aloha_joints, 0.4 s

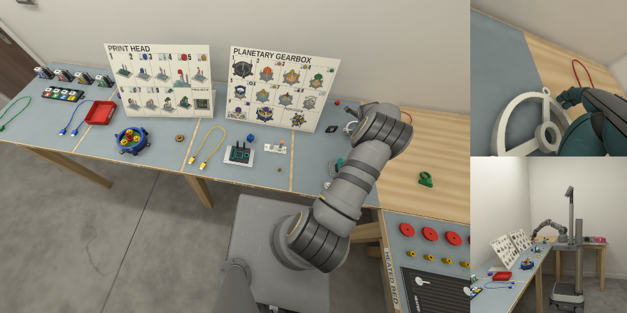R joints 24 59 -2 68 -40 25 63, 592 -296 9, 0 0 -100, 58 -82 0, 81, tips 13 -27 94, 18 105 94, 3 106 95. Torso joints 596. Base. Camera 3 170 687, 46 9 -89, 19 -98 0
[0.419, 1.038, -0.036, 1.188, -0.699, 0.436, 1.097, 1.00, 0.013, -0.027, 0.094, 0.018, 0.105, 0.094, 0.003, 0.106, 0.095, 0.596, 0.000, 0.000, 0.000]

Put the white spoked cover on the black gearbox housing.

[0.416, 1.043, -0.041, 1.187, -0.701, 0.430, 1.103, 1.00, 0.013, -0.023, 0.096, 0.018, 0.100, 0.097, 0.003, 0.102, 0.098, 0.596, 0.000, 0.000, 0.000]
